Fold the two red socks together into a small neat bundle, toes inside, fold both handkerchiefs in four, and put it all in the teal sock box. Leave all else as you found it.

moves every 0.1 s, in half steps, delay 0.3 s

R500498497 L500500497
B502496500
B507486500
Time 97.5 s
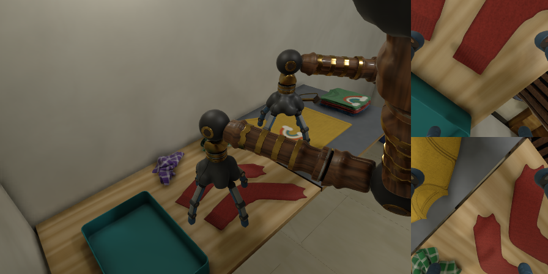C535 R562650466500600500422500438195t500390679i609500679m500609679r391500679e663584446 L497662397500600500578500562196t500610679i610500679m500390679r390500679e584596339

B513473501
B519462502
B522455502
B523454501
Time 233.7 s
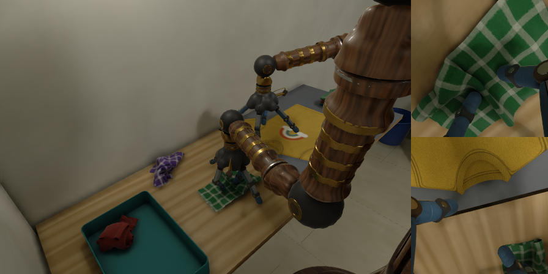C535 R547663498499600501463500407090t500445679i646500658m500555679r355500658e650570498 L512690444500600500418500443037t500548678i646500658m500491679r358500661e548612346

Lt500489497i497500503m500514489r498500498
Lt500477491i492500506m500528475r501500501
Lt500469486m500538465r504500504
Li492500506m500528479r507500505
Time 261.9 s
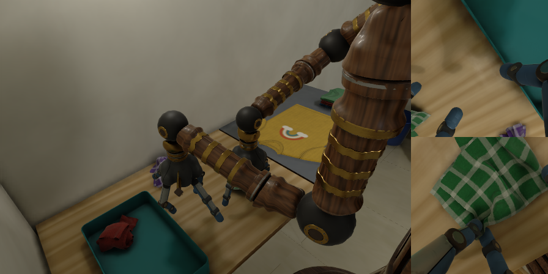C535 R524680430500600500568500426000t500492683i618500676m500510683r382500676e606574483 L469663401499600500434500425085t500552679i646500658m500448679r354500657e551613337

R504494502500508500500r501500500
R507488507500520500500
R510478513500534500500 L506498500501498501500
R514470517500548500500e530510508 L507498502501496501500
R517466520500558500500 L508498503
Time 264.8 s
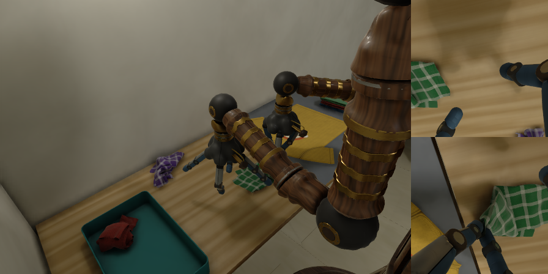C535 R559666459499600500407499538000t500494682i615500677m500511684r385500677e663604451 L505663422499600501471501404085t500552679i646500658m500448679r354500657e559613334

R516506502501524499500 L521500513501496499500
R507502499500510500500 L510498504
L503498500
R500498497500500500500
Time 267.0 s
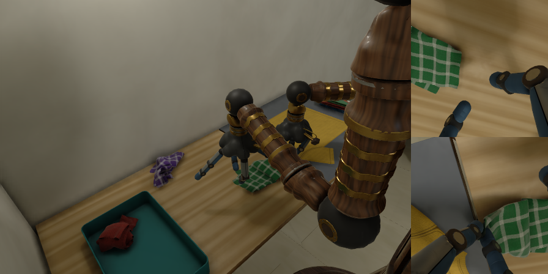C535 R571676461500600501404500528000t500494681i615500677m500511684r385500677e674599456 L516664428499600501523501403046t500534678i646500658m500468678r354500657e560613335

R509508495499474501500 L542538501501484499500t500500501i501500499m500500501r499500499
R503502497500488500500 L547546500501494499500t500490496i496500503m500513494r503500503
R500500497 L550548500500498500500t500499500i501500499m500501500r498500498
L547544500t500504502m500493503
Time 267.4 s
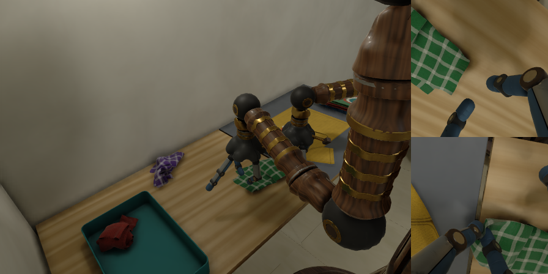C535 R574680460500600500400500492000t500494681i615500677m500511684r385500677e676593467 L523669429500600500546500411035t500529677i644500659m500474676r355500658e562612334

L533532499
L521520499i502500499
L511510497
hold
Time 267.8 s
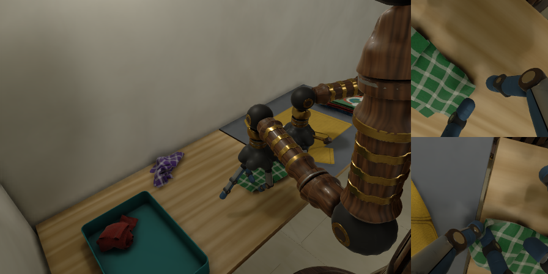C535 R574680459500600500401500489000t500494681i615500677m500511684r385500677e676592469 L533679429500600499548499412035t500528678i645500658m500474677r355500658e566612331

hold
hold
L500506497
L499514496
L499524496
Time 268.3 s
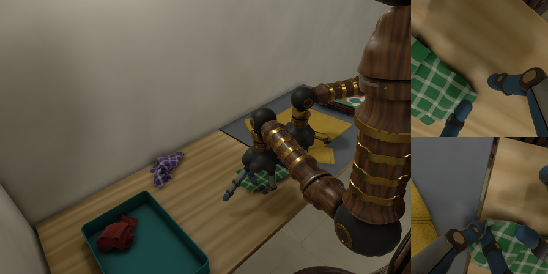C535 R574680460500600500401500489000t500494681i615500677m500511684r385500677e676592469 L535681429500600500548500412040t500530679i646500657m500470678r354500657e566612330

L499532496
L499530496
L499520496
L499510499
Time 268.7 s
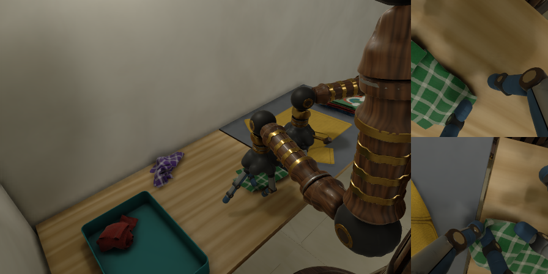C535 R574680460500600500401500489000t500494681i615500677m500511684r385500677e676592469 L535685429500600499548500412040t500530679i646500657m500470678r354500657e567612330

L499504501
L493500510501504501500
L487500515500506500500
L484500521501506499500m500499501
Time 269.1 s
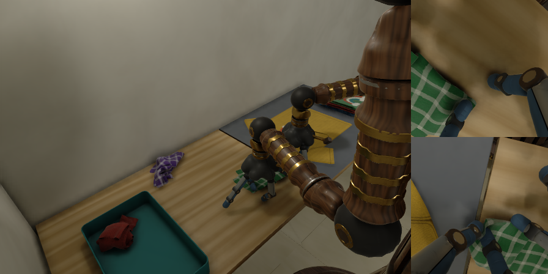C535 R574680459500600500401500489000t500494681i615500677m500511684r385500677e676592469 L535690429500600499548500412040t500530679i646500657m500470678r354500657e566612330

L483500522501506499500
L484500524500508500500
L483500525500508500500
L485500525500506500500m501498502
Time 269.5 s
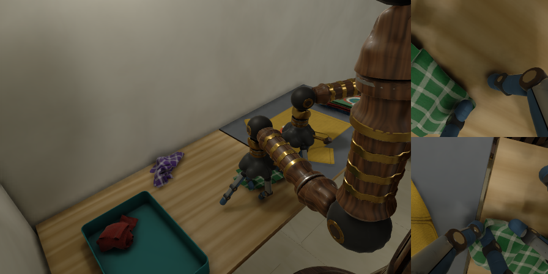C535 R574680460500600500401500489000t500494681i615500677m500511684r385500677e676592469 L532690432500600500545500410039t500530679i646500657m500471678r354500657e563612333

L485500525500506500500m501497502
L487500524500508500500
L487500521501506499500m500496502
L490500515501504499500m500495502
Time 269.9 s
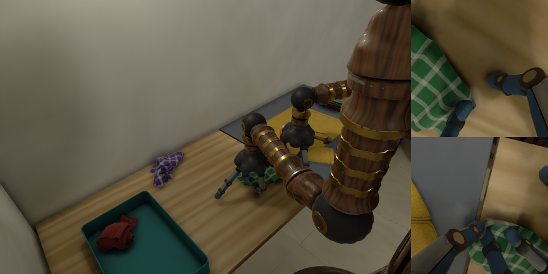C535 R574680459500600500401500489000t500494681i615500677m500511684r385500677e676592469 L529690438500600499540500408038t500530679i646500657m500472678r354500657e558613338

L494500508
Lm500494502
L500500500
hold
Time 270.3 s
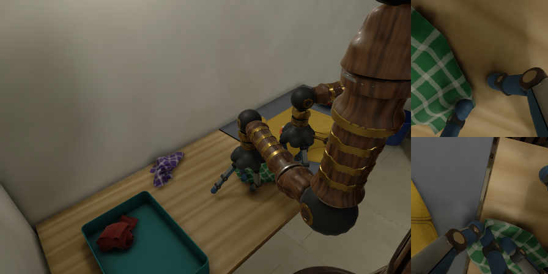C535 R574680460500600500401500489000t500494681i615500677m500511684r385500677e676592469 L526690443500600500536500407038t500530679i646500657m500472679r354500657e553612343

Lm500495502
hold
Lt500498500m500501501
L500494497t500497499i499500500m500505498r501500501
L500488497500502500500t500489495i497500503m500516492r506500505
L501478499500506500500t500498499i500500499m500504498r501500500
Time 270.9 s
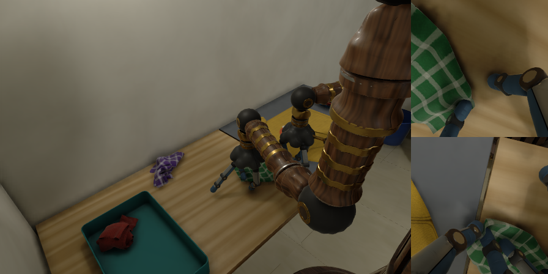C535 R574680460500600500401500489000t500494681i615500677m500511684r385500677e676592469 L526690444500600500535500406040t500530679i646500657m500470679r354500657e552612343

L503470500500512500500t500494497i496500503m500510495r504500503
L507470504500524500500t500505503i501500499m500493504r496500497
L513478507500536500500t500500501i503500497m500501500r499500500
L514482512500540500500t500494497i502500498m500508496r506500505
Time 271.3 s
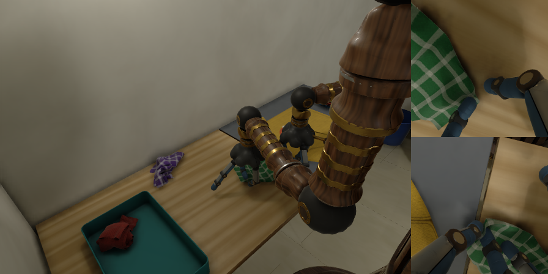C535 R574680460500600500401500489000t500494681i615500677m500511684r385500677e676592469 L526686444500600500532500405024t500523676i644500660m500480675r357500660e553612343

L513486510500540500500t500502502i505500496m500495503r500500499
L510490507500530500500i505500496m500492504
L507494502500518500500t500506503i505500496
L504496499500508500500i504500496r497500498
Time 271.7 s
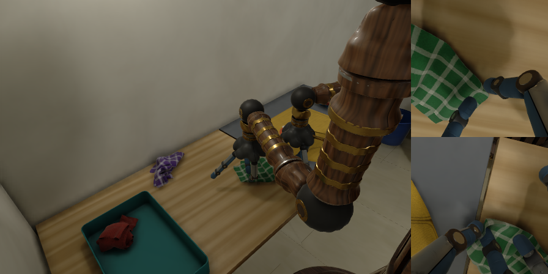C535 R574680459500600500401500489000t500494681i615500677m500511684r385500677e676592469 L529682446500600500506500400017t500520675i639500664m500484674r359500662e552612344

Lr499500500
Li503500497
Li503500497
L499500499
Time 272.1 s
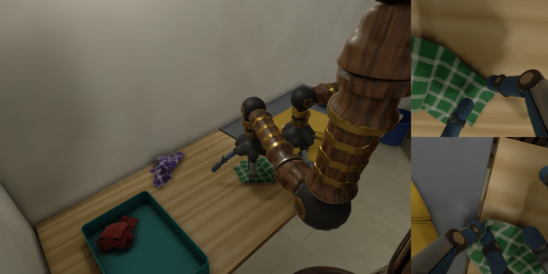C535 R574680460500600500401500489000t500494681i615500677m500511684r385500677e676592469 L530681447500600500494500400033t500526679i643500660m500474678r354500657e551612345

L499506499
L501516499500498500500i503500497
L503526500500496500500
L503532500500496500500i503500497
L501530499i503500497
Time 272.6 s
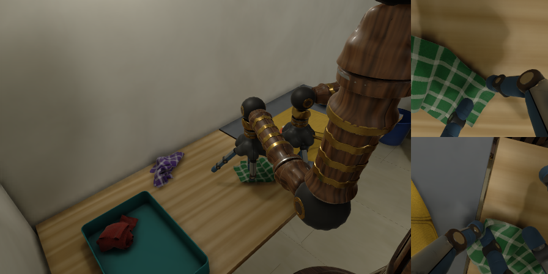C535 R574680460500600500401500489000t500494681i615500677m500511684r385500677e676592469 L530681447500600500494500400033t500526679i642500661m500474679r354500658e551612345

L499522499503498500500i503500497
L499512499503498500500i503500497
L500506497i503500497
Li503500497
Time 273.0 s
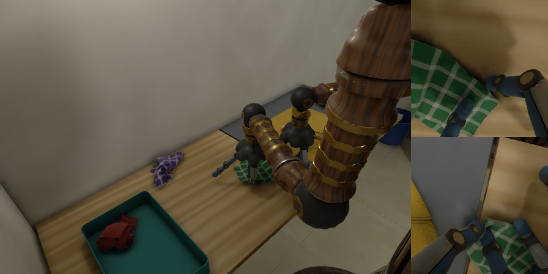C535 R574680460500600500401500489000t500494681i615500677m500511684r385500677e676592469 L530688448500600499496499400033t500526679i640500663m500474679r354500658e551612346

Li504500496
L500502497
Li506500495m500499501
L500500497
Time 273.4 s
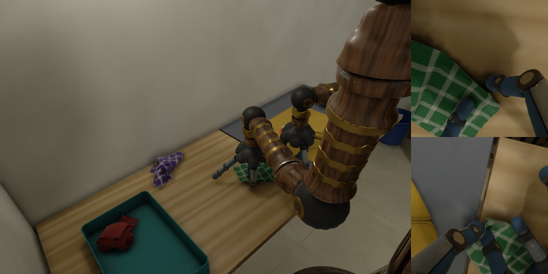C535 R574680460500600500401500489000t500494681i615500677m500511684r385500677e676592469 L530690448500600500497500400033t500526679i637500666m500474678r354500658e551612346

Lt500498500i509500492m500501501
Lt500496500m500504500
L499500499t500496500
L499502501t500496500m500504500
L500500506t500496500m500504500
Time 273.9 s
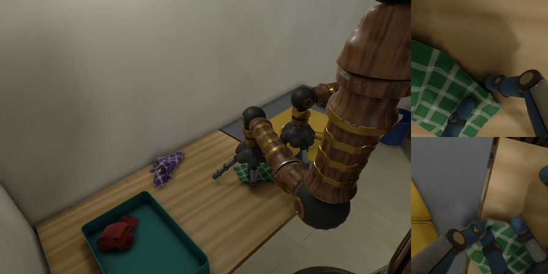C535 R574680460500600500401500489000t500494681i615500677m500511684r385500677e676592469 L530690448500600500497500400031t500525679i640500663m500475679r354500658e551612346

L501500507t500496500m500503501
L500500506t500496500m500503501
L501500504t500496500m500503501
L501500504t500496500m500503501
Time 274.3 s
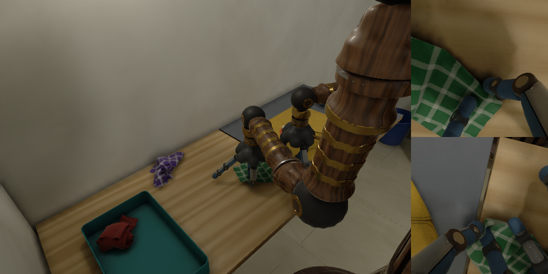C535 R574680459500600500401500489000t500494681i615500677m500511684r385500677e676592469 L530690449500600500497500400019t500520679i641500662m500481678r354500658e550612346

L500498503t500495500m500503501
L500498503t500495500m500503501
Lt500495500m500504501
Lt500495500m500504500
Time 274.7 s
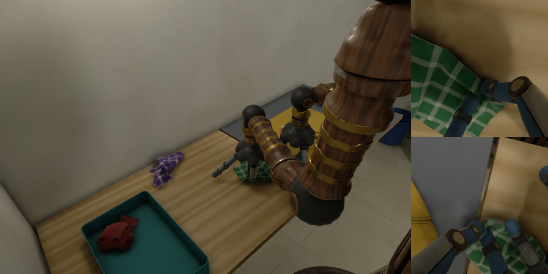C535 R574680459500600500401500489000t500494681i615500677m500511684r385500677e676592469 L530690451500600500497500400009t500515679i641500662m500487678r354500658e549612348

Lt500495500m500505501
Lt500494500m500506502
Lm500506501
R500500497 Lt500482490i503500497m500521487r502500502
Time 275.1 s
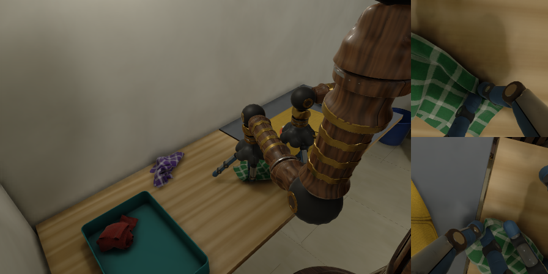C535 R574680460500600500401500489000t500494681i615500677m500511684r385500677e676592469 L531689451500600500497500400000t500510680i641500662m500490679r354500658e549612348

Lt500468479i499500500m501540473r505500505
Lt500460470i496500504m501551458r508500507
Li494500504r508500507
Li495500504r508500506
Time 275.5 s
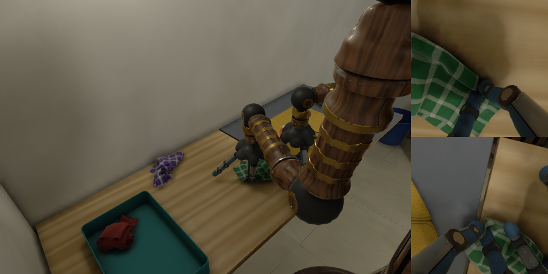C535 R575680459500600500401500489000t500494681i615500677m500511684r385500677e676592469 L531689451500600501497501400000t500511682i640500662m499493682r355500659e549612348

L499502496i492500505r508500506
L499496496i492500505m501550458r507500505
L499488496r506500504
L500474497i494500504r503500502
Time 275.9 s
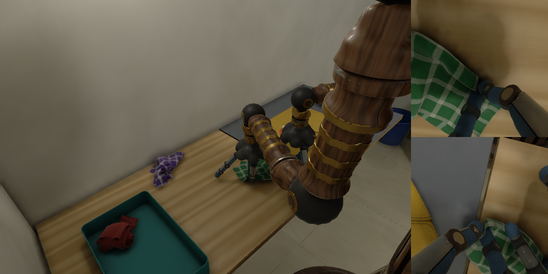C535 R575680459500600500401500489000t500494681i615500677m500511684r385500677e676592469 L531689451500600500497500400000t500512682i633500668m499495682r365500667e548612348

L502462496i494500503r502500501
L502462496r502500501
L500472497i498500501
L499484499i497500501r503500502
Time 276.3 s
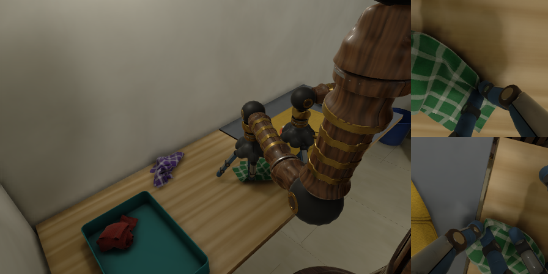C535 R574680459500600500401500489000t500494681i615500677m500511684r385500677e676592469 L530685451500600500497500400000t500511682i625500673m499495682r371500671e549612348

Lr504500502
L500498497r503500501
Li497500501
Lr503500501
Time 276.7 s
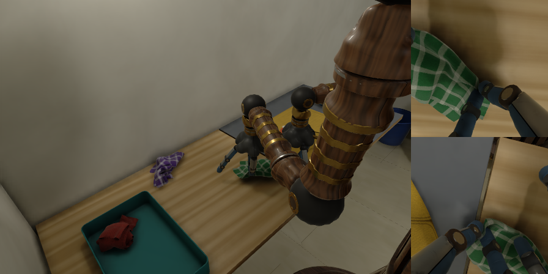C535 R575680459500600500401500489000t500494681i615500677m500511684r385500677e677592469 L530680451500600500497500400000t500511682i620500676m499495682r374500673e549612348

R497492494500502500500 L497492491500498500500r505500502
R495482491501506501500 L493482484501494501500r506500503
R488464484503514503500 L488466470504486502500r505500502
R481446474503522506500e496518473 L481448452506476500500
R472434465503528506500e491524464 L473434437507468502500
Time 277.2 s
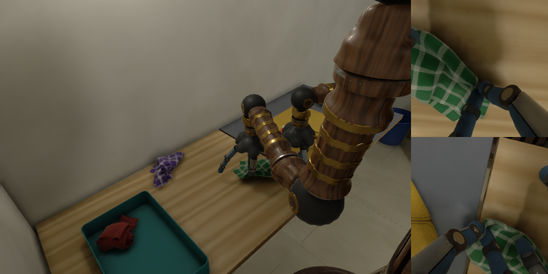C535 R574680459500600500401500490000t500494681i615500677m500511684r385500677e676592468 L530680450500600500498500400000t500511682i616500677m499495682r380500675e549612348

R467430463504534507500e481528460 L469430427508464503500
R461432460505538509500e473532454 L468430420508460503500e562498452
R460434458505540509500e466536447 L465434414508456503500
R457440455505542509500 L464440413508454503500
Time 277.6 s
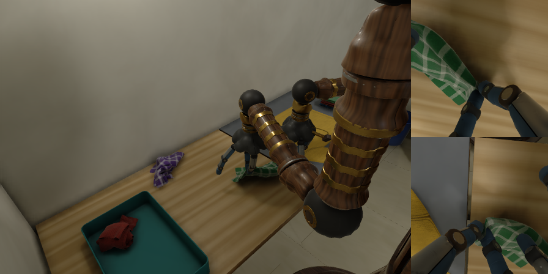C535 R570669455496600502400496505000t500494681i615500677m500511684r385500677e676595464 L526669442499600504514504401000t500511682i616500677m498495682r385500677e556613339

R454448452505544509500 L467448410508452503500t500461471
R456458454505542509500 L468458412508454503500e549486450
R458466457505538509500 L472466419508458503500e535486447
R468478467506530506500 L479478437506468503500e525488459
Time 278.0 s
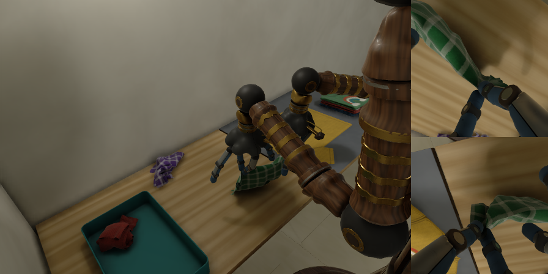C535 R561655446491599508407489534000t500494681i615500677m500511684r385500677e669602453 L519655424495599511544512411000t500511682i616500677m498495682r385500677e571611328

R479488478504520504500 L485488459503480503500e515494475
R490496490 L492496480501490501500e506498486
R497500497501502501500 L499498493
hold
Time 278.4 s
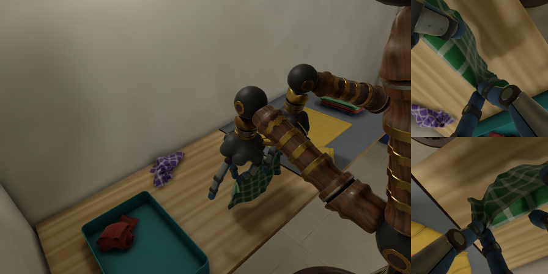C535 R552647438489598514421483558000t500494681i615500677m500511684r385500677e659608440 L513647408489598515569518430000t500510682i616500677m496495682r385500677e580608318

L503498500499500501500
R501498499
hold
hold
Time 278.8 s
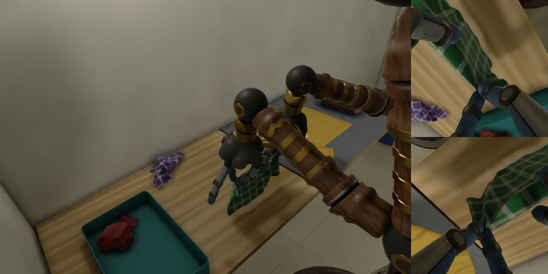C535 R551647437488598515424481562000t500494681i615500677m500511684r385500677e658609438 L512647405488598515572519433000t500510682i616500677m496495682r385500677e581608316

Lm509547460
L501500499
hold
hold
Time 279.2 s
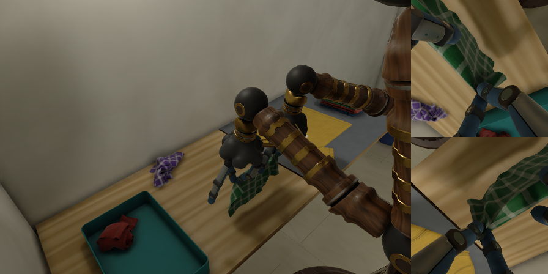C535 R551647437488598515423481561000t500494681i615500677m500511684r385500677e658609438 L512647405488598515572519433000t500509681i616500677m491497680r385500677e581608316

hold
hold
hold
hold
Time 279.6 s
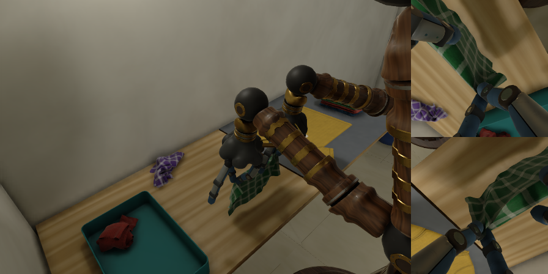C535 R551647437488598515423481561000t500494681i615500677m500511684r385500677e658609439 L512647405488598515572519433000t500509681i616500677m491497680r385500677e581608316

hold
hold
hold
hold
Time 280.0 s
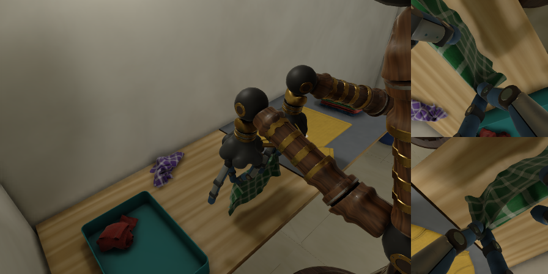C535 R551647437488598515423481561000t500494681i615500677m500511684r385500677e658609439 L512647405488598515572519433000t500509681i616500677m491497680r385500677e581608316

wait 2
R500506503497496497500 L497506503497500497500
R497514508493490493500 L494516508494500494500
R490528518489482488500 L490530515487500490500
R484540527485474484500 L484542524482500487500
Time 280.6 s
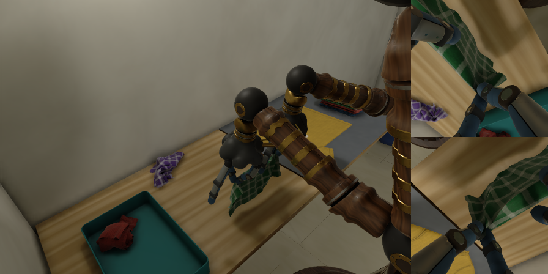C535 R551647437488598515423481561000t500494681i615500677m500511684r385500677e658609439 L512647405488598515572519433000t500509681i616500677m491497680r385500677e581608316

R479546534486472486500e456512459 L480546531485500487500t500464473
R478548535490472490500e454510455 L477548536487500490500
R478548538494472494500 L478546538493500493500m509547460
R476544542499472499500 L478544541
